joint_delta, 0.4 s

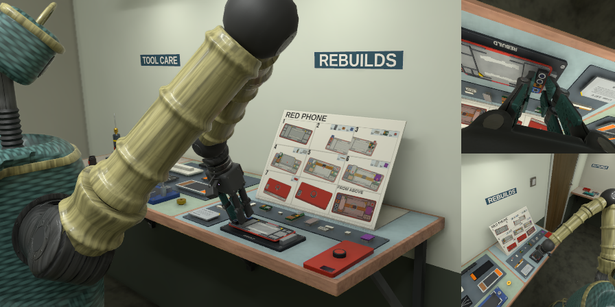R joints 151 33 40 138 -86 -49 86, 564 -108 47, 41 3 -91, -7 100 0, 21. Torso joints 443. Camera -222 -1063 494, 61 76 -23, 77 -63 -4

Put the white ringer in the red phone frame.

R504501502498509498493500
